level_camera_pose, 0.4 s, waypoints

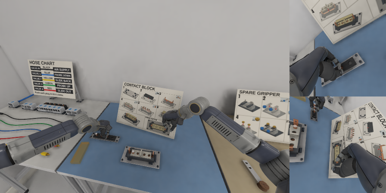R 134 476 439, 0 100 0, -73 0 69, 8, tips 15 30 125, 15 63 126, 7 44 74, -10 40 66, -21 39 59. L -234 548 452, 0 100 0, -17 0 -98, 3, tips 15 -32 124, 16 -56 126, 6 -44 75, -10 -40 66, -21 -39 59. Base. Camera 578, 0 52 86, 100 0 0
R534619360500600500427500569008t500500500i500500500m500500500r500500500l500500500 L441637363500600500483500402003t500500500i500500500m500500500r500500500l500500500 B500500500

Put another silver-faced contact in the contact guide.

Rr500500499 L442636363500600500483500402000t501489496i502514495m500500497r500500497l500500497
